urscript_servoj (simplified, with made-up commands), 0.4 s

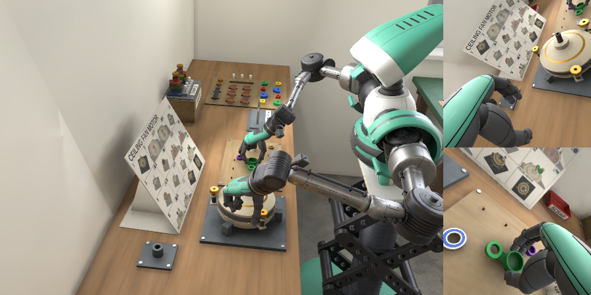R joints 91 55 -102 128 38 -71 85, 456 -127 20, 0 1 -100, 100 0 0, 31, tips 15 22 124, 24 68 125, 6 69 126, -10 43 56, -22 42 51. L joints 79 88 -55 93 114 -78 -40, 464 432 219, 0 0 -100, -70 71 1, 52, tips 15 -13 124, 24 -80 125, 6 -80 125, -10 -40 66, -21 -39 60. Torso joints 232. Base. Camera 456 1283 926, 7 -85 -52, -99 -10 3
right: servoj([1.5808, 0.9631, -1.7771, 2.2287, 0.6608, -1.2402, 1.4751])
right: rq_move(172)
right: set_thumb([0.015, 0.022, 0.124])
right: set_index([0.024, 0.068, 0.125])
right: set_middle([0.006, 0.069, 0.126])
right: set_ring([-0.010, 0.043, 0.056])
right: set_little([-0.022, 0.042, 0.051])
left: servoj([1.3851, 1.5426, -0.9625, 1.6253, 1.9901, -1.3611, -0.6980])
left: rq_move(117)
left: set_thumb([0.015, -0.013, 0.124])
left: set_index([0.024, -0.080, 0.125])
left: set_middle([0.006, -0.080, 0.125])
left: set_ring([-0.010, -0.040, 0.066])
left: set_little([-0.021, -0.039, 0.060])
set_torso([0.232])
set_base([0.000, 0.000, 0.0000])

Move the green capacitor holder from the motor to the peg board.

right: servoj([1.5650, 0.9615, -1.7838, 2.2220, 0.6402, -1.2312, 1.4818])
right: rq_move(213)
right: set_thumb([0.016, 0.035, 0.121])
right: set_index([0.023, 0.063, 0.124])
right: set_middle([0.006, 0.062, 0.123])
right: set_ring([-0.010, 0.043, 0.055])
right: set_little([-0.021, 0.041, 0.051])
left: set_index([0.024, -0.079, 0.126])
left: set_ring([-0.011, -0.040, 0.066])
left: set_little([-0.021, -0.040, 0.060])
set_base([0.000, 0.000, -0.0002])
